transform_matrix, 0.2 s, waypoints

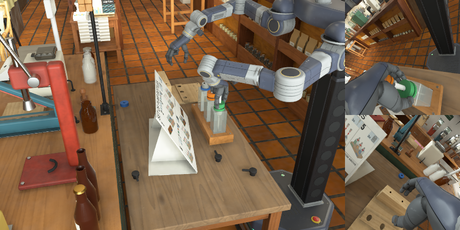R 562 -333 214, 0 0 -100, 100 7 0, 59, tips 15 10 124, 24 84 125, 7 84 125, -10 40 66, -21 39 59. L 468 54 170, 3 -3 -100, 69 72 0, 42, tips 20 -17 125, 24 -74 126, 6 -74 126, -10 -43 56, -22 -41 51. Base. Camera 907 1218 861, -17 -84 -52, -98 21 -2
right matrix: -0.075 0.997 -0.001 0.562 0.997 0.075 -0.001 -0.333 -0.001 -0.001 -1.000 0.214; gripper: 0.059; thumb: 0.015 0.010 0.124; index: 0.024 0.084 0.125; middle: 0.007 0.084 0.125; ring: -0.010 0.040 0.066; little: -0.021 0.039 0.059
left matrix: -0.721 0.693 0.031 0.468 0.692 0.721 -0.033 0.054 -0.046 -0.002 -0.999 0.170; gripper: 0.042; thumb: 0.020 -0.017 0.125; index: 0.024 -0.074 0.126; middle: 0.006 -0.074 0.126; ring: -0.010 -0.043 0.056; little: -0.022 -0.041 0.051
base: 0.000 0.000 0.000

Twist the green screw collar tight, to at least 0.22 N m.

right matrix: 0.143 0.990 -0.002 0.584 0.990 -0.143 -0.009 -0.352 -0.009 0.000 -1.000 0.200; gripper: 0.061; thumb: 0.015 0.009 0.124; index: 0.024 0.085 0.125; middle: 0.007 0.085 0.125; ring: -0.010 0.040 0.065; little: -0.021 0.039 0.060
left matrix: -0.718 0.696 0.030 0.468 0.695 0.718 -0.034 0.054 -0.045 -0.004 -0.999 0.171; gripper: 0.051; thumb: 0.018 -0.011 0.125; index: 0.024 -0.081 0.126; middle: 0.006 -0.081 0.126; ring: -0.010 -0.042 0.058; little: -0.022 -0.041 0.052
